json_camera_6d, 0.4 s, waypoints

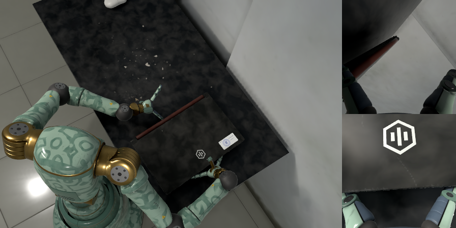R 135 204 1413, -37 -16 91, 82 -52 24, 83, tips 0 -73 79, 0 72 81. L -22 -45 1434, 92 -22 33, -7 -90 -42, 83, tips 0 73 79, 0 -74 78. Camera 1382, 7 -40 -91
{"right": {"position": [0.135, 0.204, 1.413], "rotation": [-0.434, -0.840, -0.326, 0.820, -0.518, 0.244], "gripper": 0.083, "thumb": [0.000, -0.073, 0.079], "index": [0.000, 0.072, 0.081]}, "left": {"position": [-0.022, -0.045, 1.434], "rotation": [-0.397, -0.366, 0.842, -0.066, -0.903, -0.424], "gripper": 0.083, "thumb": [0.000, 0.073, 0.079], "index": [0.000, -0.074, 0.078]}}

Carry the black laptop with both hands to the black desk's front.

{"right": {"position": [0.134, 0.198, 1.407], "rotation": [-0.445, -0.834, -0.327, 0.817, -0.527, 0.233], "gripper": 0.083, "thumb": [0.000, -0.073, 0.080], "index": [0.000, 0.074, 0.079]}, "left": {"position": [-0.018, -0.045, 1.424], "rotation": [-0.388, -0.324, 0.863, -0.091, -0.918, -0.386], "gripper": 0.083, "thumb": [0.000, 0.073, 0.079], "index": [0.000, -0.075, 0.078]}}
